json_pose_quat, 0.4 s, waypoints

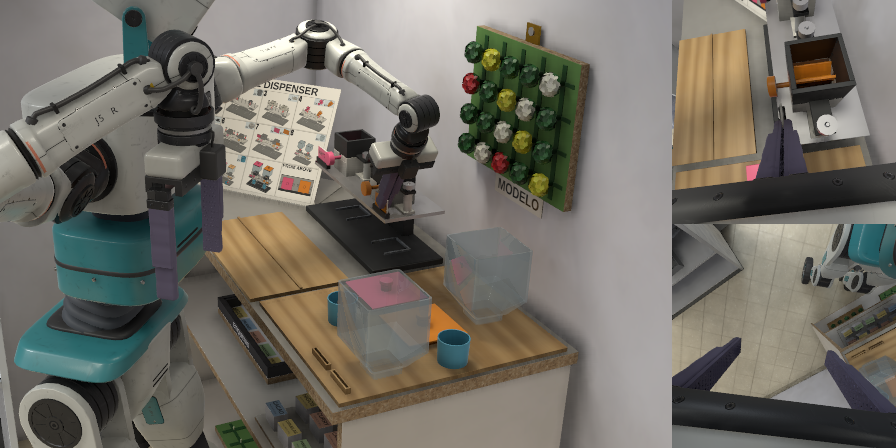R 301 -345 380, 0 0 -100, 0 100 0, 128. L 373 453 164, -31 39 -87, 78 63 0, 2. Base. Camera 753 -1325 908, -24 88 -40, 96 27 2
{"right": {"position": [0.301, -0.345, 0.380], "rotation": [0.000, 0.000, 1.000, 0.000], "gripper": 0.128}, "left": {"position": [0.373, 0.453, 0.164], "rotation": [0.233, -0.415, -0.872, -0.114], "gripper": 0.002}, "base": [0.000, 0.000, 0.000]}

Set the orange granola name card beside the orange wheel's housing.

{"left": {"rotation": [0.233, -0.415, -0.872, -0.113], "gripper": 0.017}}
